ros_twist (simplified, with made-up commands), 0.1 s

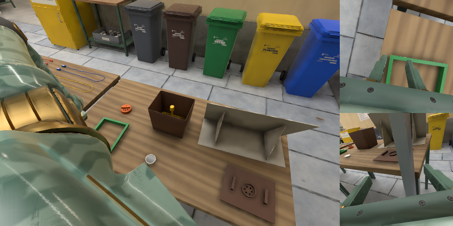R 305 -256 92, 60 79 -15, 80 -60 2, 110. L 51 692 127, -18 34 -92, 89 46 -1, 40. Base. Head 48 47. Camera 77 60 739, 46 51 -73, 75 -66 0

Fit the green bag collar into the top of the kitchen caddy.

right_twist: {linear: {x: 0.000, y: 0.000, z: 0.000}, angular: {x: 0.00, y: 0.00, z: 0.00}}
right_gripper: {position: 0.110}
left_twist: {linear: {x: -0.007, y: -0.004, z: -0.020}, angular: {x: 0.02, y: 0.01, z: 0.10}}
left_gripper: {position: 0.040}
cmd_vel: {linear: {x: 0.000, y: 0.000}, angular: {z: 0.00}}
head: {pan: 0.00, tilt: 0.00}
